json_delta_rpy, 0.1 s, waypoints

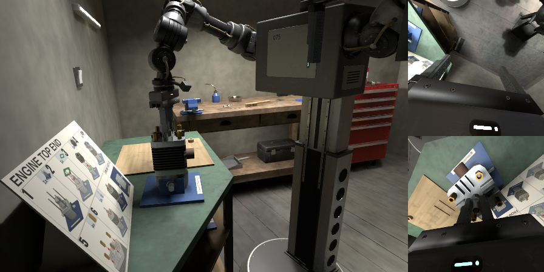R 572 -100 227, 0 0 -100, 78 63 1, 20. L 485 408 427, 0 0 -100, 0 100 0, 110. Base. Camera 848 605 425, -48 -83 -30, -86 51 -4

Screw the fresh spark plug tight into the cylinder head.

{"right": {"position": {"x": -0.6, "y": -0.1, "z": 0.1}, "rotation": {"roll": 0.0, "pitch": 0.0, "yaw": -0.1}, "grip": 0.00}, "left": {"position": {"x": -0.4, "y": -0.2, "z": 0.2}}}
